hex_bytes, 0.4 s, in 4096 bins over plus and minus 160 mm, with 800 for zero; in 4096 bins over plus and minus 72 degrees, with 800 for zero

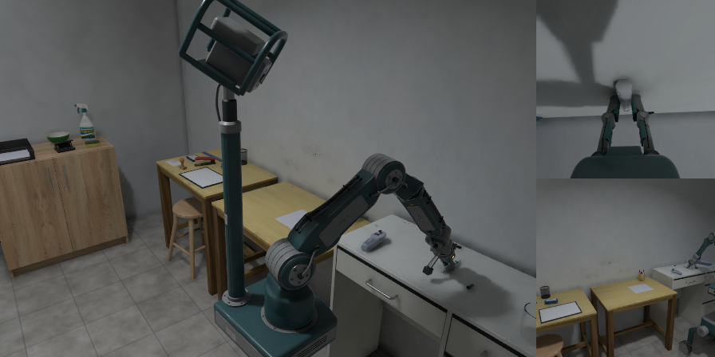R 650 827 1210, 46 82 34, -59 0 81, 15. Base. Camera 842, 0 37 93, 100 0 0

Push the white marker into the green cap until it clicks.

7F47FC7D8800800800FE5800800800
